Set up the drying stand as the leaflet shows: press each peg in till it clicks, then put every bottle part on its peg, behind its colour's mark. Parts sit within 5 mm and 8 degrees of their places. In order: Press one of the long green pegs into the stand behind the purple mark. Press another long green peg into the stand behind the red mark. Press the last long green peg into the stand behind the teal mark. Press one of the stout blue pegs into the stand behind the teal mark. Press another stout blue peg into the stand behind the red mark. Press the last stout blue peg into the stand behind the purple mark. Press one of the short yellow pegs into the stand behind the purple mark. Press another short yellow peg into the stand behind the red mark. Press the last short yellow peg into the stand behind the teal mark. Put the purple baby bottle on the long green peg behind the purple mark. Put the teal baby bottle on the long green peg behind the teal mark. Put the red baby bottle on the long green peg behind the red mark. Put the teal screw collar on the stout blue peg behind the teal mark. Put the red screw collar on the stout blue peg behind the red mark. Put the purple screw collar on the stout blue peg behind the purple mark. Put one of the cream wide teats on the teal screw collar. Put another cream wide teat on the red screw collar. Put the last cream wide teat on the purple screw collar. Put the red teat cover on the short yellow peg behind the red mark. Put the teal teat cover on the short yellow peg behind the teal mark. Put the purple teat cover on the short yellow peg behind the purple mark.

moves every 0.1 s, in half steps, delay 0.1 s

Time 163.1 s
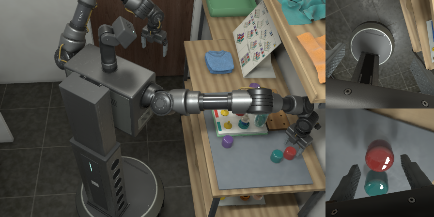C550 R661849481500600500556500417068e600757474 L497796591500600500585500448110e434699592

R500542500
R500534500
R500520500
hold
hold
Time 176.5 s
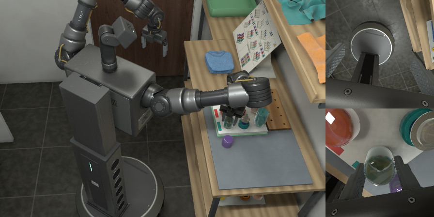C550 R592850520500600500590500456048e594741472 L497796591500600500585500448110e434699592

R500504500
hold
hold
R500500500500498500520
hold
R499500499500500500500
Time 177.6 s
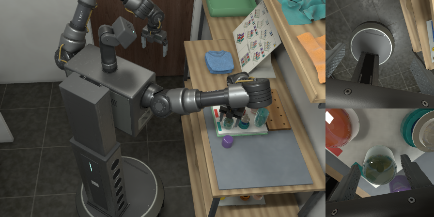C550 R591851520500600500590500457068e595742472 L497796591500600500585500448110e434699592

R497440483
R493448462
R491478435
R490512414
R490536411
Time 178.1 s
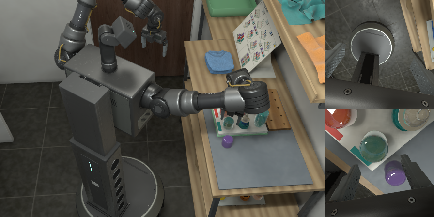C550 R590840511500600500590500456068e589741455 L497796591500600500585500448110e434699592

R489546421
R490538448
R493520476
hold
hold
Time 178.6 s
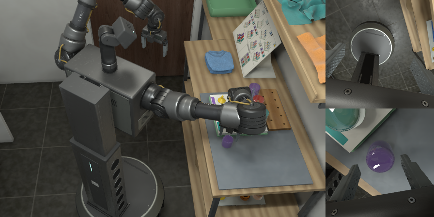C550 R588849497500600500590500457068e586746445 L497796591500600500585500448110e434699592

hold
R503518500
R503536500
R501542501
R501534501
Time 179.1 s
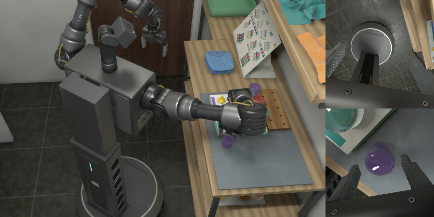C550 R589853497500600500590500457068e588751446 L497796591500600500585500448110e434699592

R500520500
hold
hold
hold
hold
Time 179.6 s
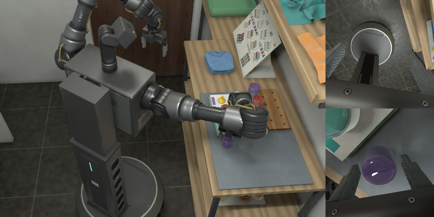C550 R589857497500600500590500457068e589754446 L497796591500600500585500448110e434699592

R500500500500500500477
hold
hold
hold
hold
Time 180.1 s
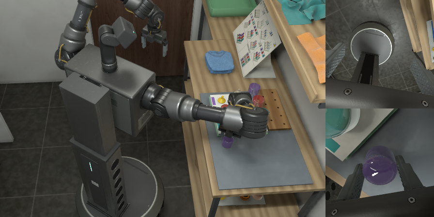C550 R589857497500600500590500457052e589754446 L497796591500600500585500448110e434699592

hold
R500484500
R500456500500500500496
R499426504e472430500
R497406511
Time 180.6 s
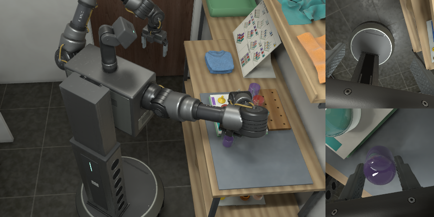C550 R589851497500600500590500457049e586746446 L498796591500600500585500448110e434699592

R497408531
R499428561
R502458589e521464581
R503484607e530466612
R500498619
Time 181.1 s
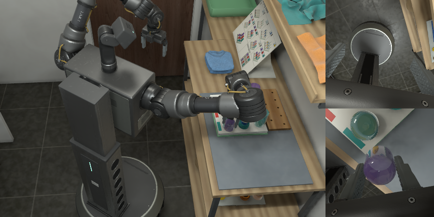C550 R589833511500600499590499457049e586733461 L497796591500600500585500448110e434699592

R499502620
R497502619
R500504619
R500504619
R502504620e504514606
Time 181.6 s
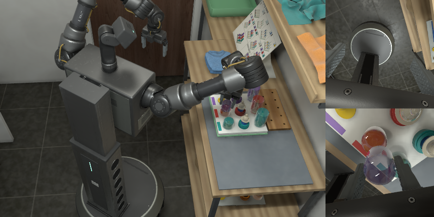C550 R588834541500600499590500457049e588727494 L497796591500600500585500448110e434699592

R500512607e514538585
R500526582e516542566
R500528551
R501516521
R501504504
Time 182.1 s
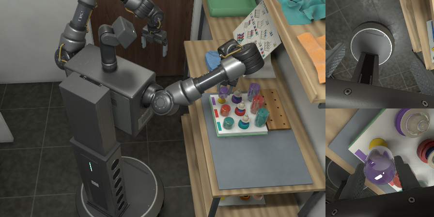C550 R588839562500600499590500457049e590734511 L497796591500600500585500448110e434699592

hold
hold
R501520501
R500538503
R501546501
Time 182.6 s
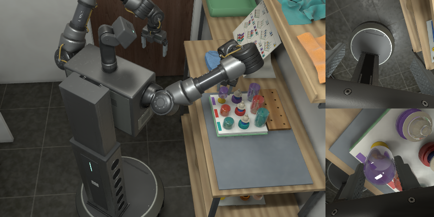C550 R588840562500600500590500456049e591735511 L497796591500600500585500448110e434699592

R500542500
R500534500
R500524500
R500514500
hold
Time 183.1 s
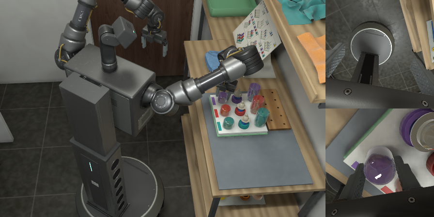C550 R588850563500600500590500456049e593741515 L497796591500600500585500448110e434699592

hold
R499500499500500500525
hold
hold
hold
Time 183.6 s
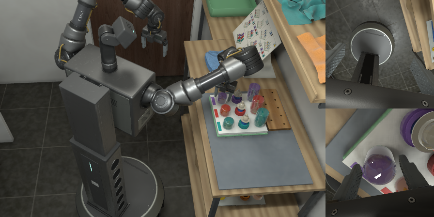C550 R588851562500600500590500457070e593741515 L497796591500600500585500448110e434699592

R499494501
R500472503500498500500
R499446504500496500500
R496422513500488500500e483458483
R494412523500478500500e486466486
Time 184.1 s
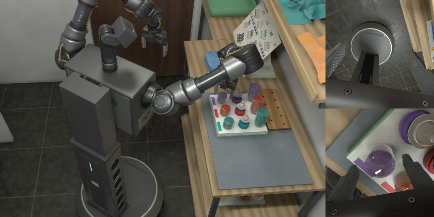C550 R588841564500600500592500460074e591735512 L497796591500600500585500448110e434699592

R494408531500472500500e483468494
R494412534500468500500e482472501
R492414537500466500500e477470509
R492414537500466500500e480476514
R493422533499470499500e477474517
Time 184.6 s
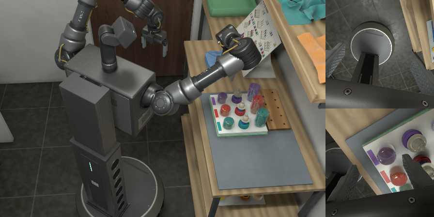C550 R587821571500600501599500484074e587729512 L497796591500600500585500448110e434699592

R493436527500474500500
R496464516500484500500
hold
hold
R501500499
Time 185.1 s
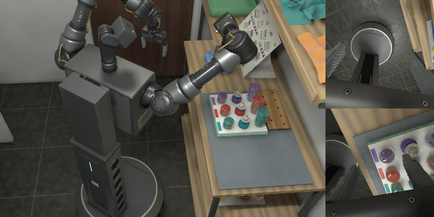C550 R585810576500600500600500499074e583724514 L497796591500600500585500448110e434699592

hold
hold
hold
hold
hold
hold
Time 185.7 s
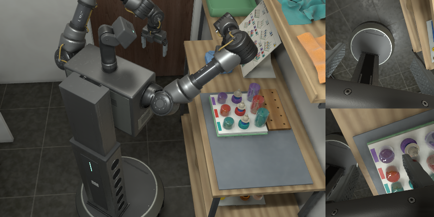C550 R586810576500600500600500499074e583724514 L497796591500600500585500448110e434699592

hold
hold
hold
hold
hold
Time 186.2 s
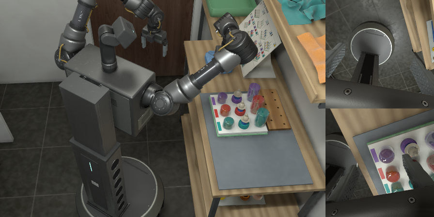C550 R586810576500600500600500499074e583724514 L497796591500600500585500448110e434699592

done
